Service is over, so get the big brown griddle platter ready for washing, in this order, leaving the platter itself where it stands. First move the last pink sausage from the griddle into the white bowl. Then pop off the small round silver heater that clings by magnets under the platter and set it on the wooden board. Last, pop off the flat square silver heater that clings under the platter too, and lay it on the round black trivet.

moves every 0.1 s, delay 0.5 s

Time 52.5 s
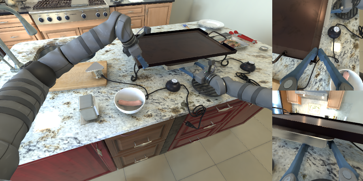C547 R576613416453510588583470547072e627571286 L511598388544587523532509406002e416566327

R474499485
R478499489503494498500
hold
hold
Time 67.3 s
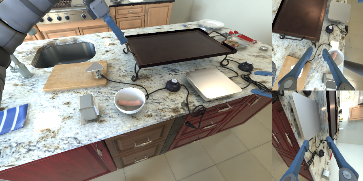C547 R633593352476547585487412545068e651554214 L483557379544587523532509406038e397543320

hold
hold
hold
hold
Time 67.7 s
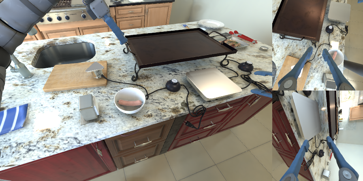C547 R633593352476547585487412545068e651554214 L483557379544587523532509406038e397543320

done
